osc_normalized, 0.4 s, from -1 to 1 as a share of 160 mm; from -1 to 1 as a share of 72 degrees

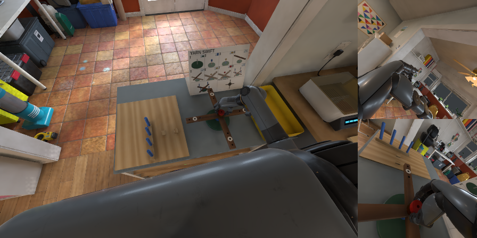R 453 -363 103, 0 0 -100, 57 82 0, 30, tips 17 22 123, 25 69 124, 6 68 124, -14 43 56. L 436 460 773, 99 -13 1, -13 -96 -24, 96, tips 17 13 122, 29 -106 123, 6 -107 125, -18 -107 121. Base. Head -13 62. Camera 112 -15 777, 46 -11 -88, -23 -97 0

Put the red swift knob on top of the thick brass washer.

[0.001, -0.014, -0.009, 0.006, 0.002, -0.706, 0.69, 0.000, -0.006, 0.003, 0.000, 0.000, 0.000, 0.000, 0.000, 0.000, 0.000, 0.000, 0.000, 0.000, 0.000, 0.000, 0.000, 0.000, 0.000, -1.00, 0.000, 0.000, 0.000, 0.000, 0.000, 0.000, 0.000, 0.000, 0.000, 0.000, 0.000, 0.000, 0.001, 0.000, 0.001, 0.000, 0.000]
